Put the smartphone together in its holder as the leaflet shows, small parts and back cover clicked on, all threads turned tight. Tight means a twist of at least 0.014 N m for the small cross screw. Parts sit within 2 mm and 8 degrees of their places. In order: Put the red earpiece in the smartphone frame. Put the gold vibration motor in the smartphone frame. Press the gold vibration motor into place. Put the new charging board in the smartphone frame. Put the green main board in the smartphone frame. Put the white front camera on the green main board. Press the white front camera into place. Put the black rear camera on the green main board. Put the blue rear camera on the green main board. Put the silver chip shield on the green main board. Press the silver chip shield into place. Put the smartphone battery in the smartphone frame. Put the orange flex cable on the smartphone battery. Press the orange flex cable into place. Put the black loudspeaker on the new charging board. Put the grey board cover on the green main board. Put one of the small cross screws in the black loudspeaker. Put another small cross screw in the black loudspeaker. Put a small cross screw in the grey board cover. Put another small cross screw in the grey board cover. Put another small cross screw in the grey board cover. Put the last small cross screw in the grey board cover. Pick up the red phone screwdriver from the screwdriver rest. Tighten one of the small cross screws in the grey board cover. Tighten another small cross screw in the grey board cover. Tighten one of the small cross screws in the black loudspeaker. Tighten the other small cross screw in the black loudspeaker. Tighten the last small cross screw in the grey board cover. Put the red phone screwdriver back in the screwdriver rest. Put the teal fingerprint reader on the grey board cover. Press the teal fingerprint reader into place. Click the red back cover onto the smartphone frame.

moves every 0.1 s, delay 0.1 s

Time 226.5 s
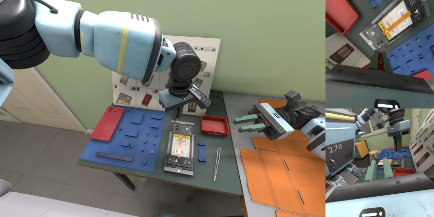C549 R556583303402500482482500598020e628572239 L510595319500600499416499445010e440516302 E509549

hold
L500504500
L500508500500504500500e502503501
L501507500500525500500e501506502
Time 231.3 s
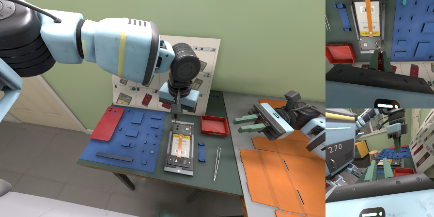C549 R556583303402500482482500598020e628572239 L510596319500600498404501530010e438520303 E509549

L499500500500440500500
L499499500500451500500e503489496
L500500500500475500500
hold
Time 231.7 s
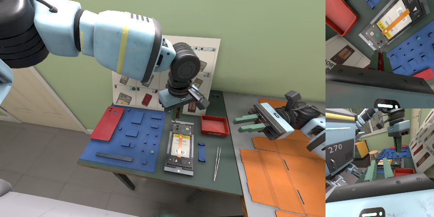C549 R556583303402500482482500598020e628571239 L510595319500600498414499449010e440515301 E509549

hold
hold
L500504500
L500508500500504500500
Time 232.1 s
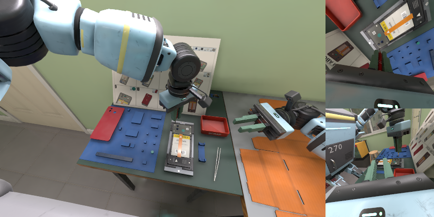C549 R556583303402500482482500598020e628571239 L510596319500600499417500444010e440514301 E509549

L500507500500525500500
L500504500500547500500e497511504
L500504500499558500500e497509503
L500504499500560500500
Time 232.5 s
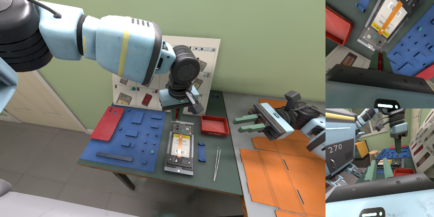C549 R556583303402500482482500598020e628572239 L510597319500600499401500488010e439518303 E509549

L500504499500560500500
L500504499500560500500e497514504
L500504499499561500500e499511503
L500504499499561500500e499511503
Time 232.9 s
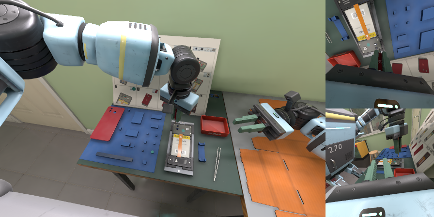C549 R556583303402500482482500598020e628572239 L510597319500600499428501570010e438522304 E509549

L500504499499561500500e499512503
L500504499500560500500e499509502
L500504498500560500500e497510502
L500504499500561500500e498510502
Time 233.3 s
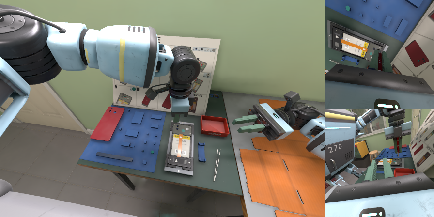C549 R556584303402500482482500598020e628572239 L510597319500600499521501598010e437526305 E509549

L499504499499561500500e498511503
L499504499499561500500e498508502
L499504499499561500500e498507501
L499504499499560500500e498508501
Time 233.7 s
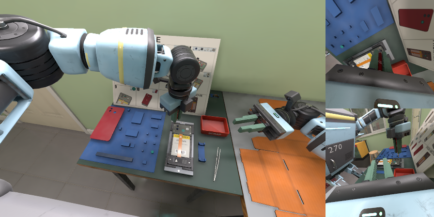C549 R556583303402500482482500598020e628572239 L510597319500600499590500544010e436529305 E509549

Re500501499 L500504499499559500500e499509501
L500504499500559500500e499507501
L500504499500558500500e498508501
L500504499499558500500e499508501
